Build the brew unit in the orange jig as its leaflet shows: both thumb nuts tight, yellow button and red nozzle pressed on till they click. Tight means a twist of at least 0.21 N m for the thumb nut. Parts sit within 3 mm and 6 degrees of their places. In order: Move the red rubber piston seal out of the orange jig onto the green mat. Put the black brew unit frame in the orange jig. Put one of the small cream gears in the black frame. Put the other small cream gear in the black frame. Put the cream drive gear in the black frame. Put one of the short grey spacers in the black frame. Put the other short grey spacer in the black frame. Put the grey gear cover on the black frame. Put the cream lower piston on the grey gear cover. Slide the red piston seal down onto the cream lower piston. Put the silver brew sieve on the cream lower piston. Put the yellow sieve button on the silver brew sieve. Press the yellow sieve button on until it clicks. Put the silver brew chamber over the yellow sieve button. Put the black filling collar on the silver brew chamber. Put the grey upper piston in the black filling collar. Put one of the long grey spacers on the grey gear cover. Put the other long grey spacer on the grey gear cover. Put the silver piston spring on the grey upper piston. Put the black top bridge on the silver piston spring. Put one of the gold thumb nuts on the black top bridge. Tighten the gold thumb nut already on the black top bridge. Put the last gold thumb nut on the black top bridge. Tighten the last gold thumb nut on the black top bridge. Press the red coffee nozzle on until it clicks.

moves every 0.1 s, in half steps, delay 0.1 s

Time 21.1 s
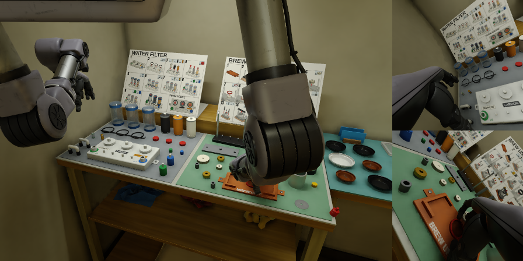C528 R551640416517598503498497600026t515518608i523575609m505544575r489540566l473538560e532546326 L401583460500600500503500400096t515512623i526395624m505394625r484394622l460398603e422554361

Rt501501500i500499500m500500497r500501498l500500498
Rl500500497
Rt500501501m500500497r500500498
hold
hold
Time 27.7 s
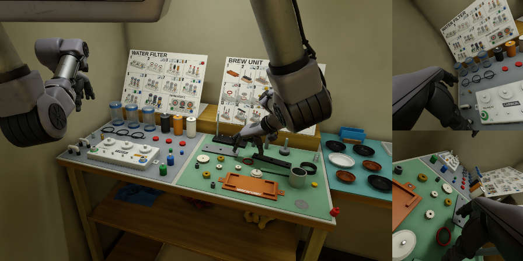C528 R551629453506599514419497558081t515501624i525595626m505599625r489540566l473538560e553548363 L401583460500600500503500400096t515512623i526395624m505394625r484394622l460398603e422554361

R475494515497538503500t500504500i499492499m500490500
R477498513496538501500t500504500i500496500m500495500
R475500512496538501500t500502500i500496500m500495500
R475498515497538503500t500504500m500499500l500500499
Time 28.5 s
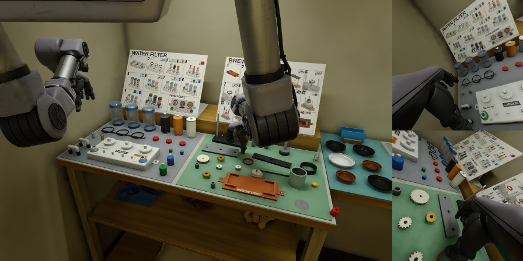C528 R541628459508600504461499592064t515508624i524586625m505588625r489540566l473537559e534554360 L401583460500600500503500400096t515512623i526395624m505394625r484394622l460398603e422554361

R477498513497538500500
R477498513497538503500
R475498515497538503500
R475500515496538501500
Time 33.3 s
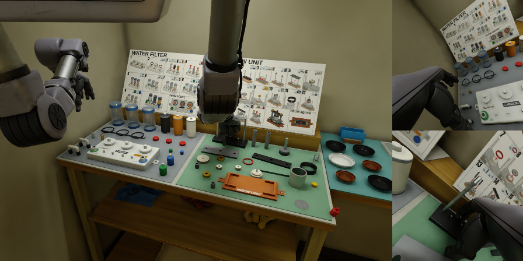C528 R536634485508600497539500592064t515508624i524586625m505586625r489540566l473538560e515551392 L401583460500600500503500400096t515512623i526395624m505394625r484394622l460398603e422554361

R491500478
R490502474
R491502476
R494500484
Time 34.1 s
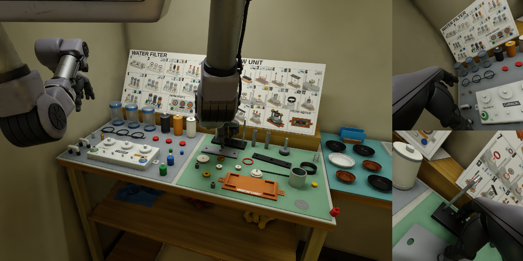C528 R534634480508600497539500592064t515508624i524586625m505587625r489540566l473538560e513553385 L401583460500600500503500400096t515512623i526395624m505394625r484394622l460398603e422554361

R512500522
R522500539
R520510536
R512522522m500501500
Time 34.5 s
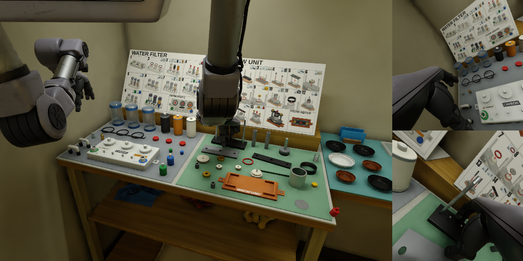C528 R537635485508600497539500592063t515508624i524586625m505585625r489540566l473538560e515551393 L401583460500600500503500400096t515512623i526395624m505394625r484394622l460398603e422554361

R504518507
R504506507m500503500
hold
Rt500503500i500496500m500500499
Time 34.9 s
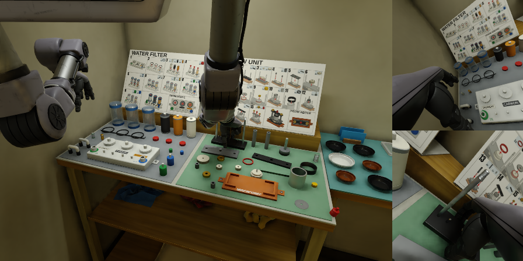C528 R537638486508600497539499592062t515508624i524586625m505584626r489540566l473538560e516550396 L401583459500600500503500400096t515512623i526395624m505394625r484394622l460398603e422554361

Rt500505500i500495500
Ri500495500
Rt500504500i500495500m500501500
Rt500504500i500499500
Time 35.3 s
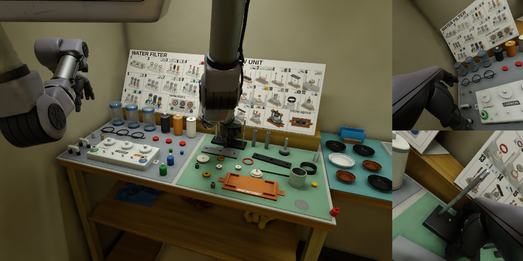C528 R537638486508600498539499592054t515512624i524581625m505582625r489540566l473538560e516550396 L401583459500600500503500400096t515512623i526395624m505394625r484394622l460398603e422554361

R503500506497500500500t500501500m500499500
Rt501513499i500494500m500494499r500500498l500500499
Rt502526495i499487498m500488497r500500497l500500497
Rt503535491i499483497m500485496r500500497
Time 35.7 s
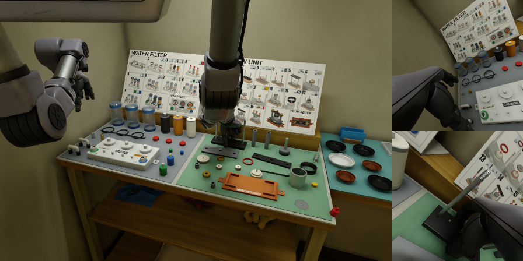C528 R538638487508600497539499592051t515514624i523580625m505580625r489540564l473538558e516550396 L401583460500600500503500400096t515512623i526395624m505394625r484394622l460398603e422554361

Rr500500497l500500498
Rt502535491i499481497m500483495r500500497l500500498
Rm500482495r500500497l500500498
Rr500500497l500500498
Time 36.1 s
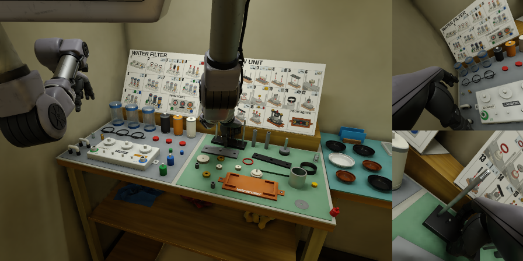C528 R538638487508600497539499592050t515514624i523579625m505579625r489540561l473538555e516550396 L401583459500600500503500400096t515512623i526395624m505394625r484394622l460398603e422554361

hold
Rm500483495r500501497l500501498
R501492499
R503476489
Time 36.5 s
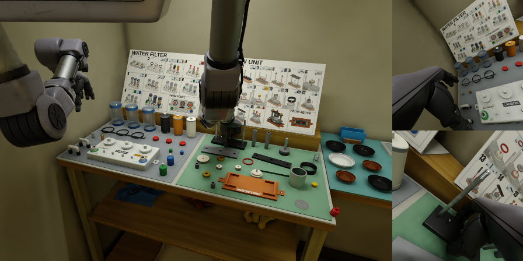C528 R538638486508600497539500592050t514514624i523579625m505579625r488541557l473539553e516550395 L401583460500600500503500400096t515512623i526395624m505394625r484394622l460398603e422554361

R506466465499498501500t504536490r500501499l500501498
R508466432497498503500
R514468411497498503500
R514470409497498503500
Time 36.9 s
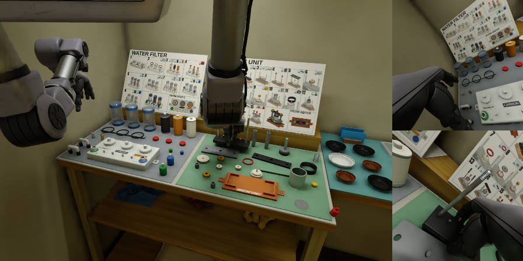C528 R539630473507600496538501592050t514514624i523579625m505579625r488542556l472539551e517555377 L401583460500600500503500400096t515512623i526395624m505394625r484394622l460398603e422554361

R514472409497498503500
R514476406497498503500
R515482404496496501500
R515488402496496501500
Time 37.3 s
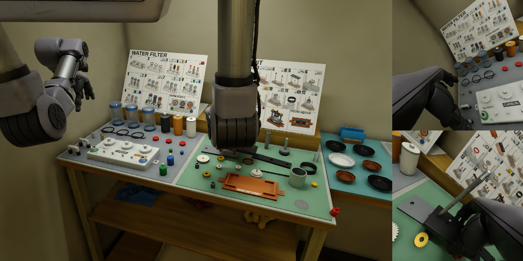C528 R542625453505600494536504593050t514514624i523579625m505579625r488542556l472539551e521555355 L401583460500600500503500400096t515512623i526395624m505394625r484394622l460398603e422554361

R515496404497498503500
R514504403497498503500
R514510406497498503500
R512512404496498504500
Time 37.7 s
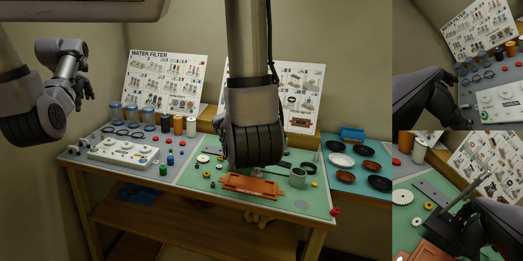C528 R545626431503600492534506594050t514514624i523579625m505579625r488542556l472539551e526551335 L401583460500600500503500400096t515512623i526395624m505394625r484394622l460398603e422554361

R513518417497498503500
R511526433497498503500
R506524459
R502512482
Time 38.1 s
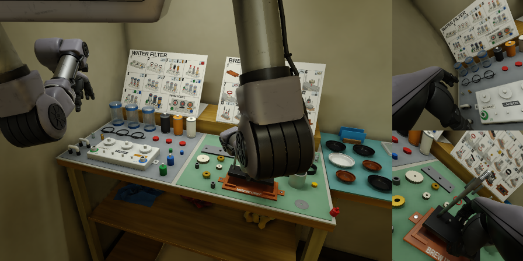C528 R548631416502599490533509594050t514514624i523579625m505579625r488542556l472539551e530546325 L401583459500600500503500400096t515512623i526395624m505394625r484394622l460398603e422554361

R500502497
hold
hold
R499502499503500497500t505535490r500501499l500501500
R496506498503502494500
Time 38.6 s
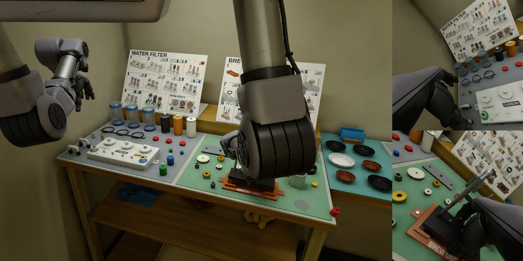C528 R548631416502600490533509594050t514514624i523579625m505579625r488542556l472539551e529546325 L401583460500600500503500400096t515512623i526395624m505394625r484394622l460398603e422554361

R497510497502502496500
R499510501501500499500
hold
hold
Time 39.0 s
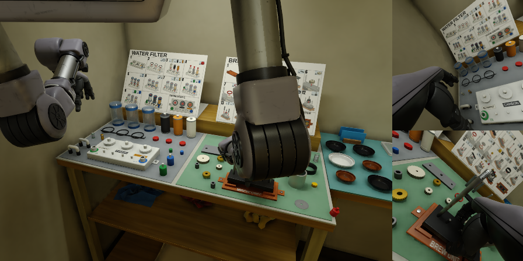C528 R547633416504600491534507594050t516515624i523579625m505579625r488543555l472540551e528546325 L401583460500600500503500400096t515512623i526395624m505394625r484394622l460398603e422554361

R503498500
R506498497
R504500499500500497500
R501502499
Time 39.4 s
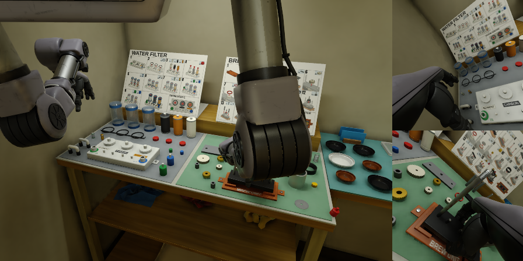C528 R548633416504600492534506594050t516515624i523579625m505579625r488543555l472540551e528546325 L401583460500600500503500400096t515512623i526395624m505394625r484394622l460398603e422554361

R501504499499500496500
R500502500497500494500
R500502500
hold
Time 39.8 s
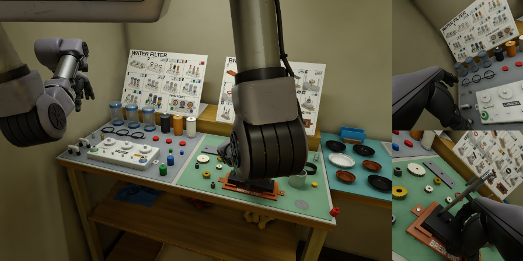C528 R547634416507599491534506594050t516514624i523579625m505579625r488543555l472540551e527547326 L401583460500600500503500400096t515512623i526395624m505394625r484394622l460398603e422554361

R501500501
R501502504
R501502504503500497500
R500502500507500496500t502536491
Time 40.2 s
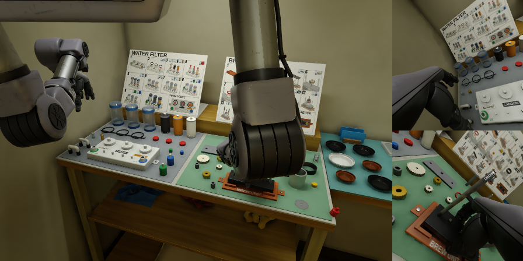C528 R548634416508599492534505594050t516514624i523579625m505579625r488543555l472540551e526547326 L401583460500600500503500400096t515512623i526395624m505394625r484394622l460398603e422554361

R500504497512500495500
R500504497513500496500
R499504496509500498500
R500504497
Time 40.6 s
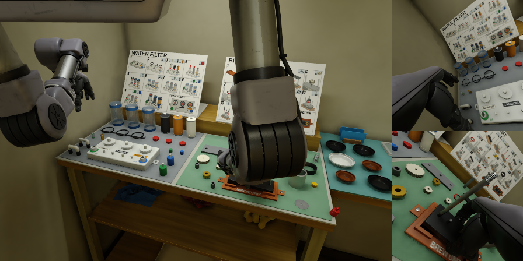C528 R547635416511599500534497594050t515514624i523579625m505579625r488543555l472540551e526546324 L401583460500600500503500400096t515512623i526395624m505394625r484394622l460398603e422554361

R499504499
R499504499
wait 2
R503496500494500503500
R503486500490500507500
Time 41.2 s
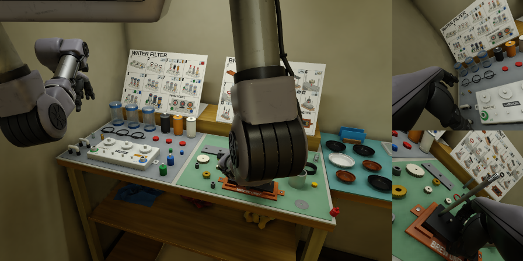C528 R547635416510599499534497594050t515514624i523579625m505579625r488543555l472540551e526546324 L401583460500600500503500400096t515512623i526395624m505394625r484394622l460398603e422554361

R501478501488498508500
R500478503490498507500
R497486503494500505500
hold
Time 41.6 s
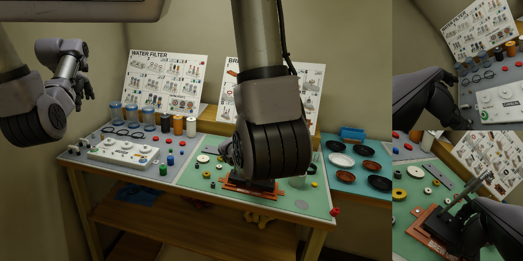C528 R547631416505600492533506594050t514514624i523579625m505579625r488543555l472540551e528546324 L401583460500600500503500400096t515512623i526395624m505394625r484394622l460398603e422554361

R500498500
hold
hold
R500502500
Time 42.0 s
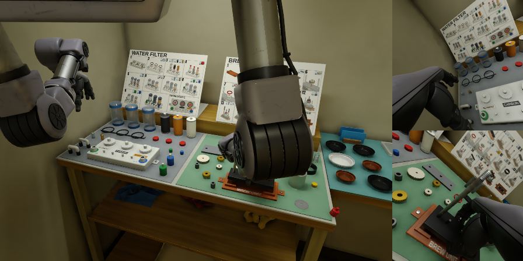C528 R547631416504600492534506594050t514514624i523579625m505579625r488543555l472540551e528546324 L401583460500600500503500400096t515512623i526395624m505394625r484394622l460398603e422554361

R500506500503500500500
R500510500
R501510499
hold
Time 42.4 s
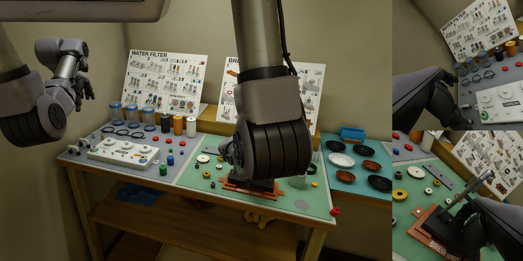C528 R547633416504600493534505594050t514514624i523579625m505579625r488543555l472540551e528546325 L401583460500600500503500400096t515512623i526395624m505394625r484394622l460398603e422554361

hold
R503500500
R504500499
R504500499500500497500
R501500499499500496500
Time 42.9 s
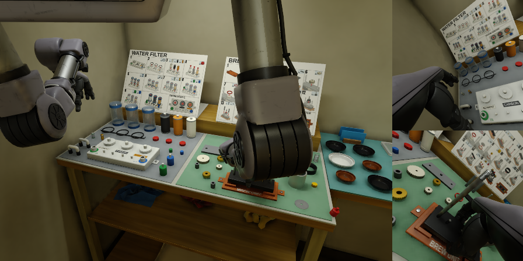C528 R548633416504600493534505594050t515514624i523579625m505579625r488543555l472540551e528546325 L401583460500600500503500400096t515512623i526395624m505394625r484394622l460398603e422554361

R501502499497500494500
R501504499497500494500
R500502500
R501500501
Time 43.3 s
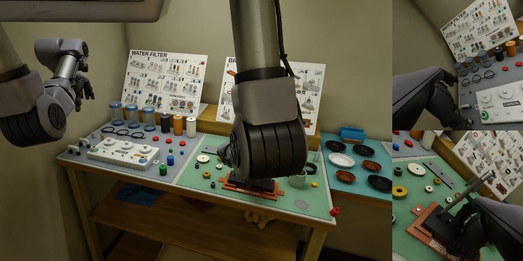C528 R547634415508599492533505594050t514514624i523579625m505579625r488543555l472540551e526546326 L401583460500600500503500400096t515512623i526395624m505394625r484394622l460398603e422554361

R503498503
R503498503
R503500503504500499500
R501500501509500498500
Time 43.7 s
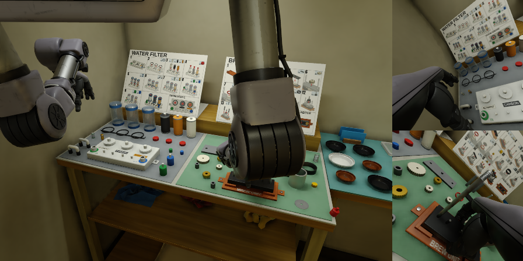C528 R548634416508599492534505594050t514514625i523579625m505579625r488543555l472540551e526547326 L401583460500600500503500400096t515512623i526395624m505394625r484394622l460398603e422554361

R501502499512500495500t505536490i499483497
R501502499513500493500
R501502499509500498500
R500504500
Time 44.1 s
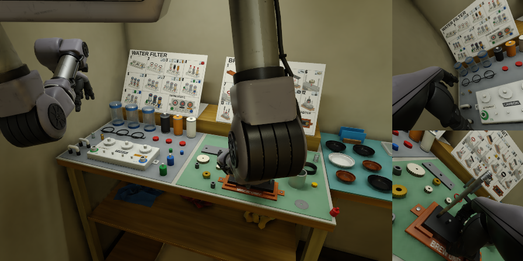C528 R547635416511599500533496594050t515514625i523579625m505579625r488543555l472540551e526546324 L401583459500600500503500400096t515512623i526395624m505394625r484394622l460398603e422554361

hold
R500502500
hold
hold
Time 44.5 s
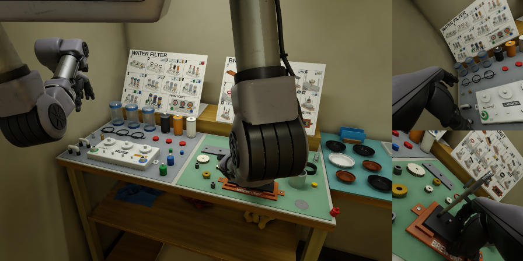C528 R547635415511599500533496594050t515514624i523579625m505579625r488543555l472540551e526546324 L401583460500600500503500400096t515512623i526395624m505394625r484394622l460398603e422554361

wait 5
R501500501
R500504500t503528494i499487498m500487497
Rt501510499i500496500m500495499
Rt500499500i500501500m500501500
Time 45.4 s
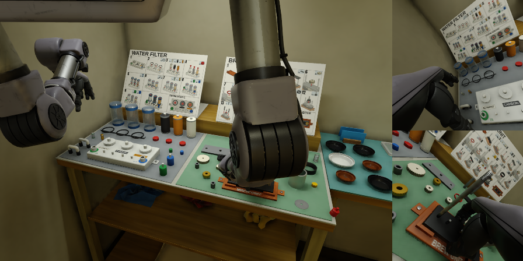C528 R547636416511599501533496594050t515514624i523579625m505579625r488543555l472540551e526546324 L401583460500600500503500400096t515512623i526395624m505394625r484394622l460398603e422554361

hold
hold
Rt500499500i500501500m500501500
Rt500497500i500503500m500503500
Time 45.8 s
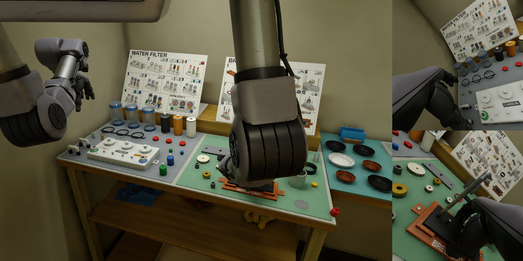C528 R547636416511599500534496594054t515512624i524581625m505581625r488543555l472540551e526546325 L401583460500600500503500400096t515512623i526395624m505394625r484394622l460398603e422554361

Rt501493500i501507500m500507500r500499503l500499502
Rt501490500i501509500m500509500r500497506l500499504
Ri500505500m500505500r500497507l500499504
Ri500501500m500501500r500499506l500499504
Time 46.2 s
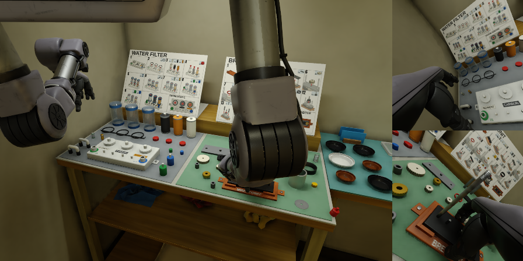C528 R547636415511599500534496594070t515504625i524589626m505589625r489541560l472539554e526546324 L401583460500600500503500400096t515512623i526395624m505394625r484394622l460398603e422554361

Rt500501500i500499500m500499500r500500504l500499504
Rt500503500i500499500r500500503l500499503
Rl500499502
hold
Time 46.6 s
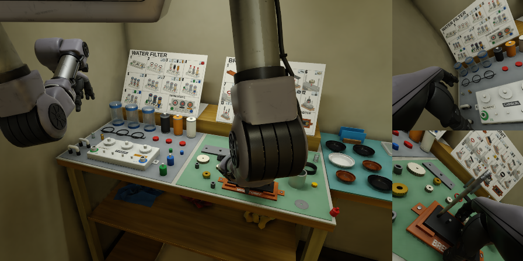C528 R547636415511599500534496594070t515504624i524589626m505589625r489540565l473538559e526546324 L401583460500600500503500400096t515512623i526395624m505394625r484394622l460398603e422554361

R501496501
R500474500
R500446500
R499428499
